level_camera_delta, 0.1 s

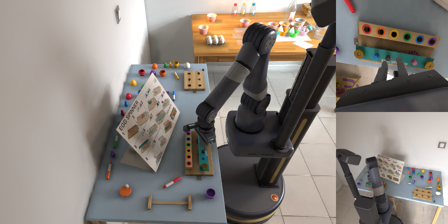R 129 877 663, 1 100 0, -41 0 91, 27. Base. Camera 957, -3 70 71, 100 5 0

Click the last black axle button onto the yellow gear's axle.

R504488540500511500500 B500500500
